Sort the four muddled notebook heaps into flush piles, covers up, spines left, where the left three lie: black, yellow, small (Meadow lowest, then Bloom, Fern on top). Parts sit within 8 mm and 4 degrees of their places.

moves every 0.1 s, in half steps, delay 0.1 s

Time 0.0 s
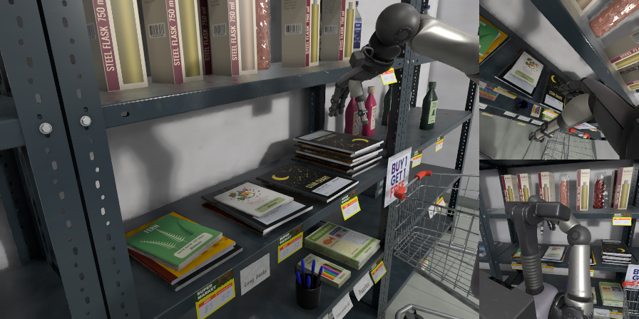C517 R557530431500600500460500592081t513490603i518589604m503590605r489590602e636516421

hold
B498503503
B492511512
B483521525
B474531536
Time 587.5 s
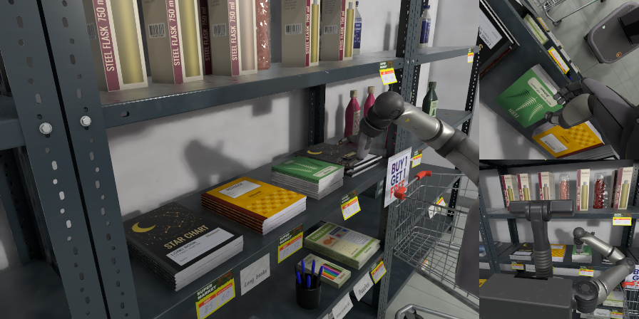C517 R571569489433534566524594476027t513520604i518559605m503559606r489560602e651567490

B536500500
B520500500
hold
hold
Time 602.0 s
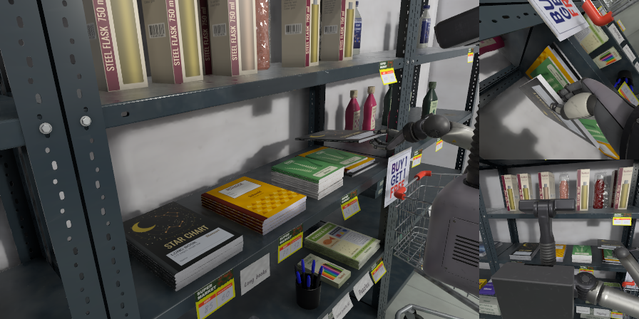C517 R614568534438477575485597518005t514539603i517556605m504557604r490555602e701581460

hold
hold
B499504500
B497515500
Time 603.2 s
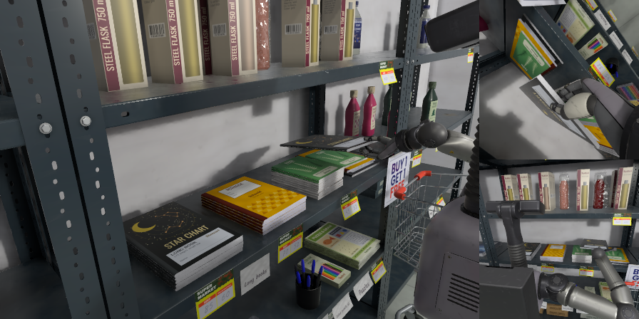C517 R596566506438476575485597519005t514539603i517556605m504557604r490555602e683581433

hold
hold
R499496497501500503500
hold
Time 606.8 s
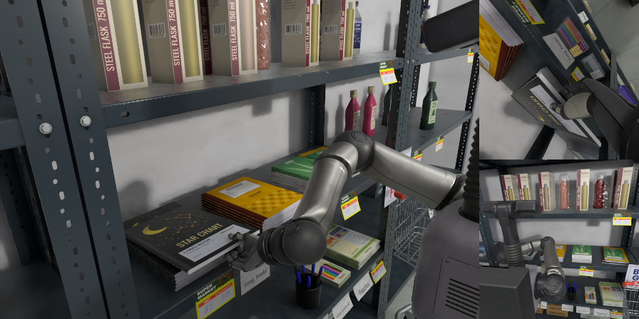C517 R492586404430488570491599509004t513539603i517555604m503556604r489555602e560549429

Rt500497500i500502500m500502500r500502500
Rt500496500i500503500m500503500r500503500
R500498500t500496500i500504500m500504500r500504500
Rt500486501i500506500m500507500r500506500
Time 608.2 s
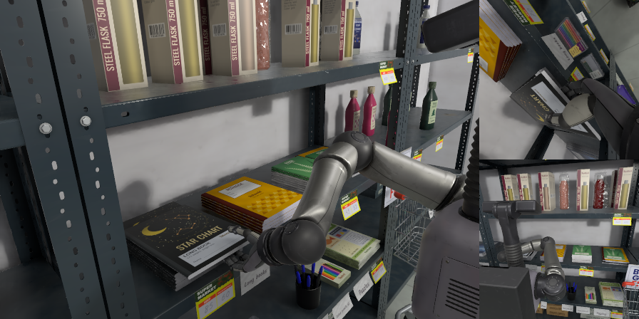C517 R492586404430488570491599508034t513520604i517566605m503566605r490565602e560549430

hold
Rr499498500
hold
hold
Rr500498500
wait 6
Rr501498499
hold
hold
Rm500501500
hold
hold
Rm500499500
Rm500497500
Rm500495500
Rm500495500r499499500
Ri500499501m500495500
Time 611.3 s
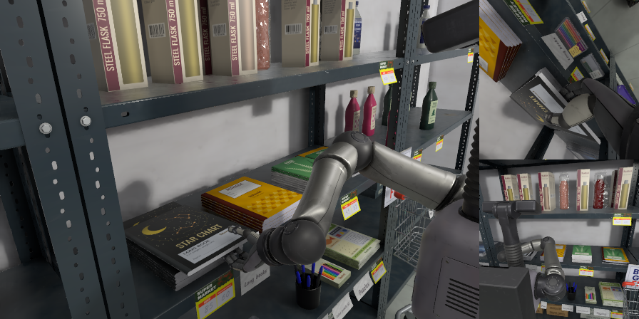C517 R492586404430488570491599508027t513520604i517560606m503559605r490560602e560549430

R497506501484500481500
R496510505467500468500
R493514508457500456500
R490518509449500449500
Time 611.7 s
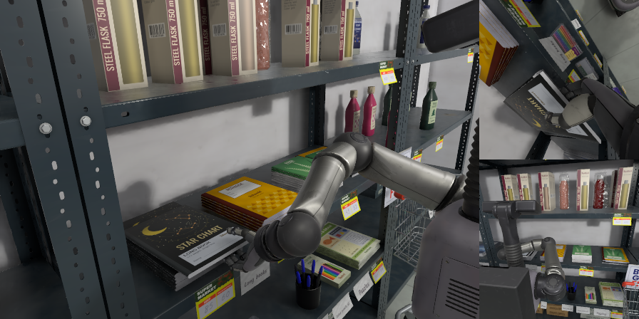C517 R492587404429501571501600500027t513520604i518559605m503559605r490560602e560551431

R489518511448500446500m501500500
R490516509455500455500i499499501
R493512506466500466500
R503506497480500480500
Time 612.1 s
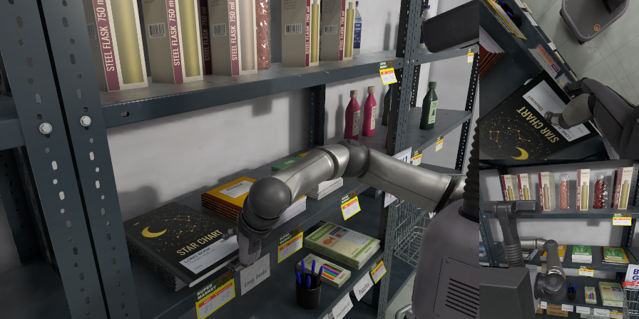C517 R490592406436542564530591470027t513520604i518559605m504559605r490560602e560556435

R512502490m499500500
R521500478i500500499
R528498472i500501499
R530498471
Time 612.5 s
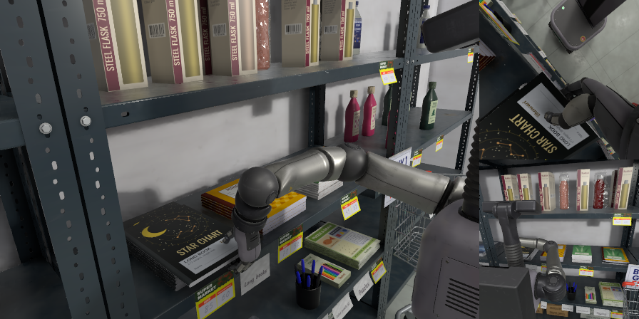C517 R491593405440553560538585462026t513520604i517558606m504559605r490560602e560558435

R527498474i500501500
R517500483
hold
hold
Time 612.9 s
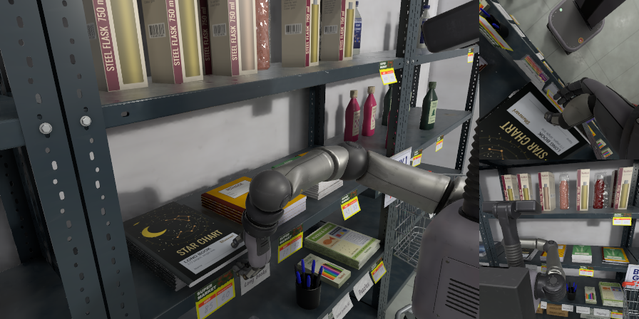C517 R496593400440553560537585462027t513520604i517559605m503559605r490560602e560557435

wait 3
R502498501
hold
hold
R503500499
hold
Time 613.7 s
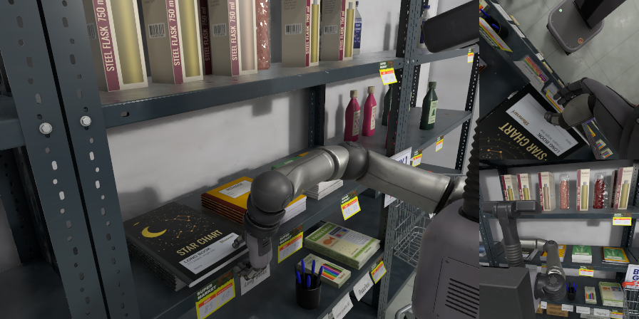C517 R496593400440553560537585462027t513520604i517559605m503559605r490560602e560557435

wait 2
R498490478493486491500
R489482460484470481500e489492477
R469474458478460473500e486486463
R449472477478460473500
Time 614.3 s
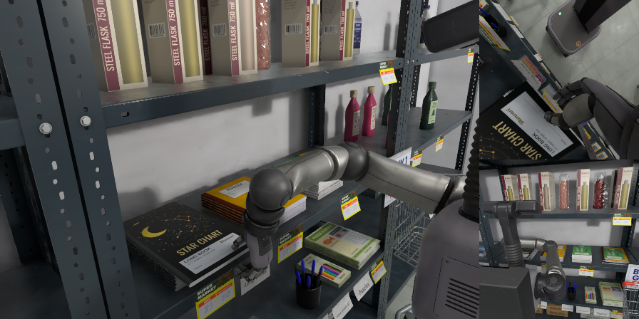C517 R496593398439556556541583462027t513520604i517559605m503559605r490560602e559557434

R444480500486472480500
R451490522
R460496534
R461498541
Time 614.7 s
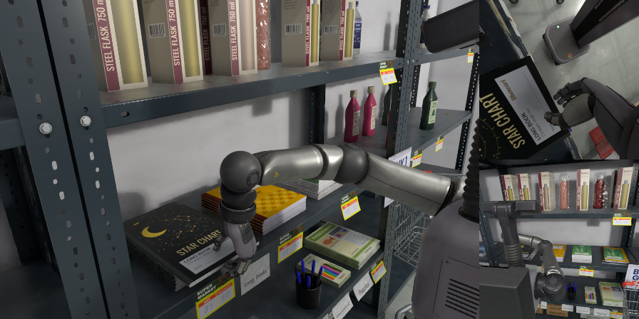C517 R487589395439571536561571464027t513520604i517559605m503559605r490560602e556556427

R462500539
R465500536
R474500529
R482498519
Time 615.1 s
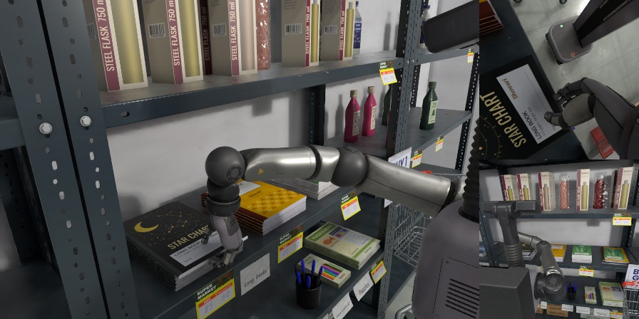C517 R481589401439571536561571464027t513520604i517560605m503559605r490560602e555556424

R489498511
R497498503i501499500
R506494496
R514484486501502503500
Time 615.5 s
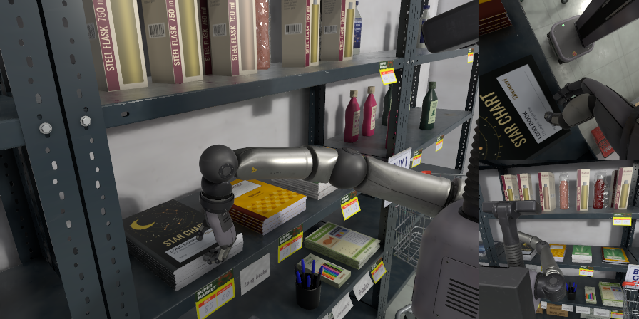C517 R479589404439571536561571464027t513520604i518560605m503559605r490560602e555557423

R522464476512512519500
R527444467525526537500i499500500
R529434464538536553500
R524434464542540554500
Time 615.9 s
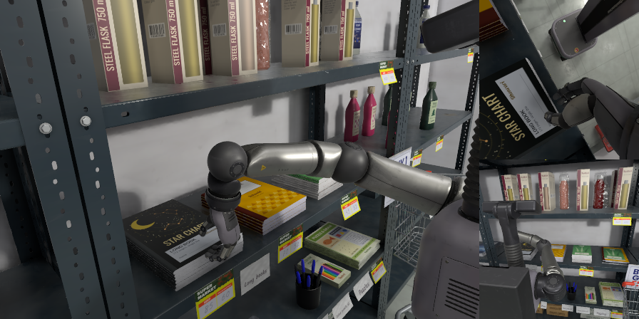C517 R481586402437566541555575465027t513520604i518559605m503559605r490560602e557553425

R516454474532528540500
R507476486
hold
hold
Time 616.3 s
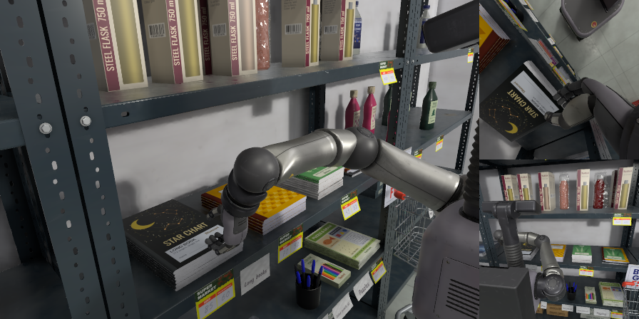C517 R484574397433535566525594476027t513520604i517559605m503559605r490560602e559545421

hold
Re496508500
Re487528506
Re479550509
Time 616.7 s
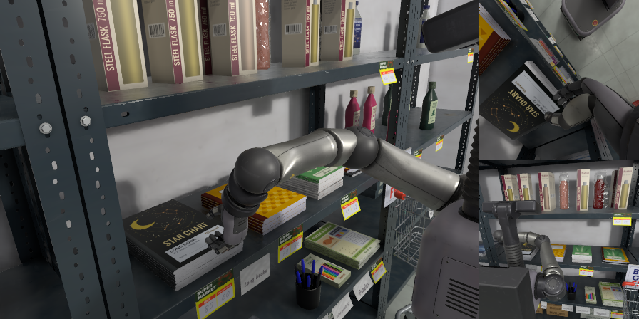C517 R484574397433534566524594476027t513520604i517559605m503559605r490560602e559545421

Re474566507
Re474570501
Re476570495
Re478564490
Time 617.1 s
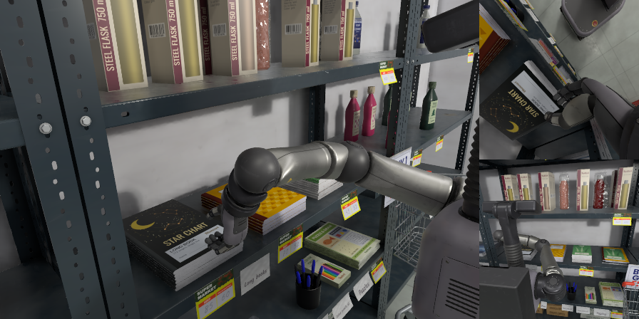C517 R484574397433535566525594476027t513520604i517559605m503559605r490560602e555555423

hold
hold
hold
hold
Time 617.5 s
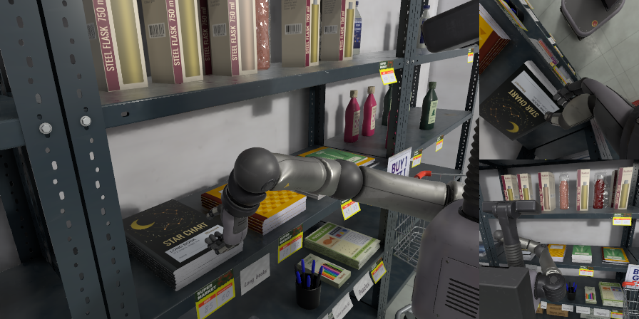C517 R484574397433535566525594476027t513520604i517559605m503559605r490560602e553563422

hold
B502493500
B507481500
B513466500
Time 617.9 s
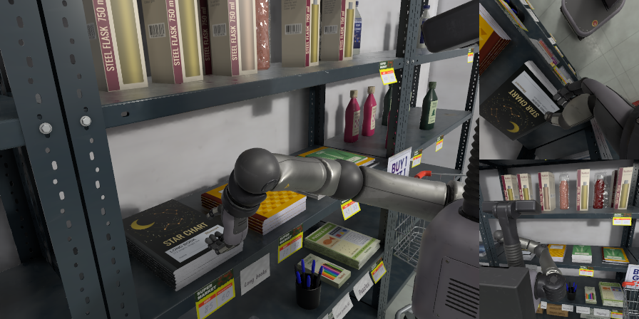C517 R485574398433534566525594476027t513520604i517559605m503559605r490560602e553563422

B517454500
B520448500
B520448500
B517454500
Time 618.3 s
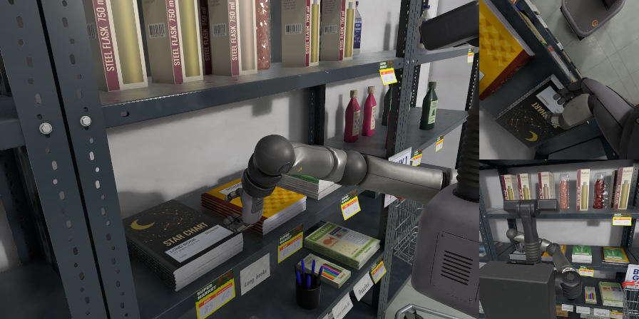C517 R494574418433534566524594476027t513520604i517559605m503559605r490560602e561563439

B513465500
R500498494 B508480499
hold
hold
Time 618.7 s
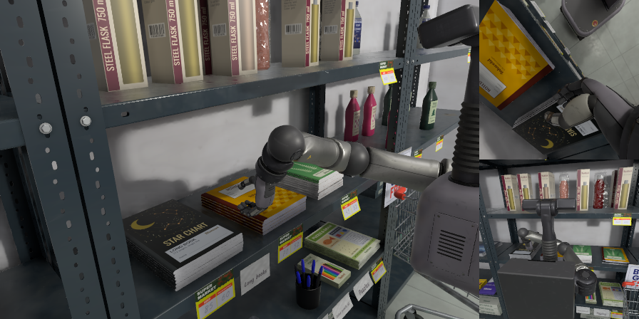C517 R500574431433535566524594475027t513520604i517559605m503559605r490560602e567563454

hold
hold
R503498503500502500500
hold
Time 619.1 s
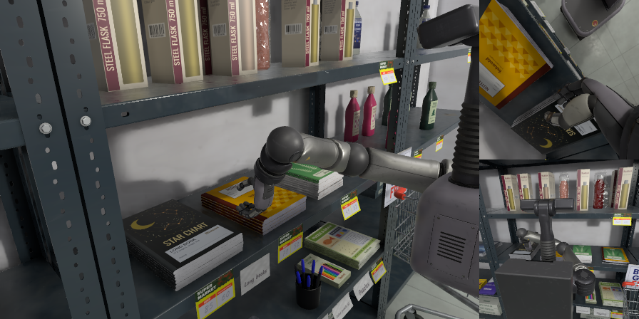C517 R499574430433534566524594476027t513520604i517559605m503559605r490560602e567563454

hold
R513498533511482487500e516480536
R529496571525462473500e540456575
R546494611541438460500e568424604
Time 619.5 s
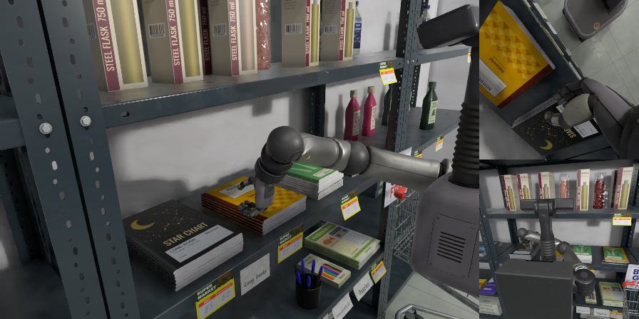C517 R499574431433534566526594478027t513520604i517559605m503559605r490560602e568562455

R555494634552424453500e600404614
R562494654563414451500e627404616
R567494668570410451500e642432617
R573496677572410456500
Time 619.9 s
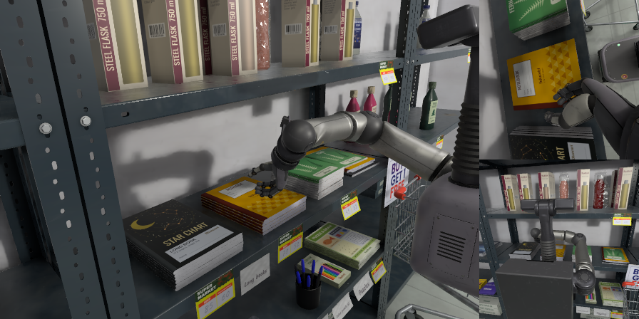C517 R509573455417538541551581528027t513520604i517559605m503559605r490560602e583548474

R572496679569412464500
R570496673560422471500
R566496666551436477500
R564498661539450481500
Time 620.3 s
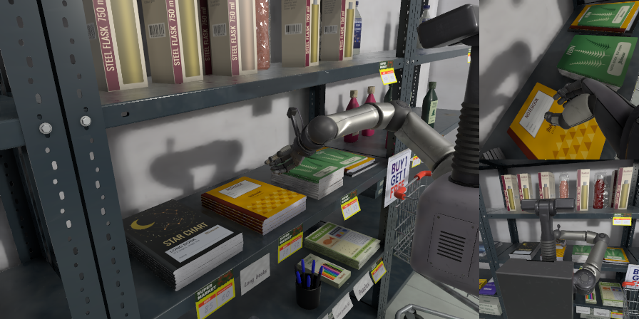C517 R521573484412545513538550578027t513520604i517559605m503559605r490560602e611545493

R562500660530462481500
R564504665524470481500e615550524
R566508672522472481500e599548514
R567514679520474480500e583546507
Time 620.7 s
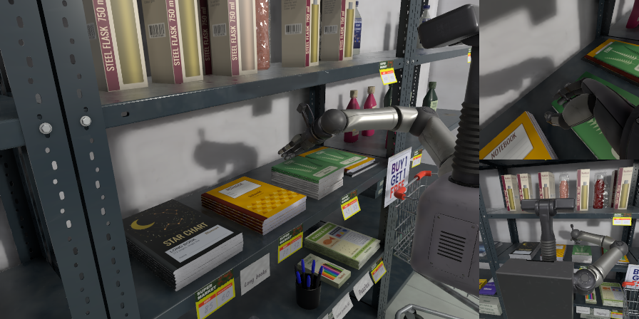C517 R532574512416553502522532592027t513520604i517559605m503559605r490560602e635552500

R571518682518474479500e563542504
R571520682518476479500
R569522680516476480500
R568524673516478480500
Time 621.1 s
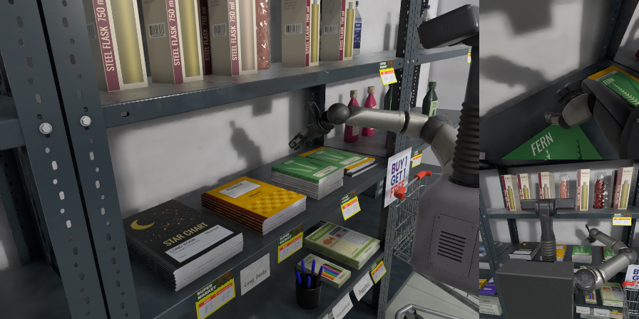C517 R545577543423564495510520597027t513520604i517559605m503559605r490560602e647559501

R564526665516480480500
R558528652515482482500
R551530637513482483500
R544530617512486485500
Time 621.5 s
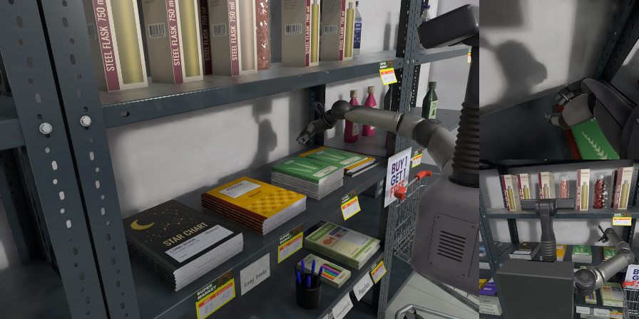C517 R556582572431572492500512599027t513520604i517559605m503559605r490560602e644562502

R536530597509488488500
R525530569508492490500
R517532545505494493500
R509534522
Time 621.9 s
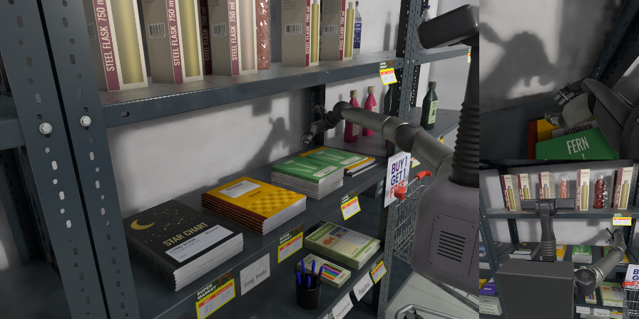C517 R562587587436576490494508600027t513520604i517559605m503559605r490560602e629565503

R505538508
R500536500
R501530496
R513518483
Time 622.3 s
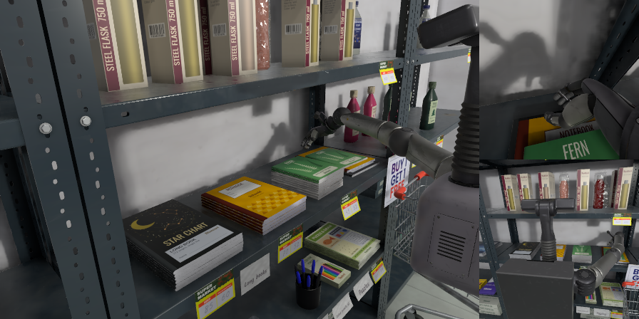C517 R564595590438578490493507600027t513520604i517559605m503559605r490560602e625568503

R527506467
R538498456
R539498453r499499500
R526498465r499498500
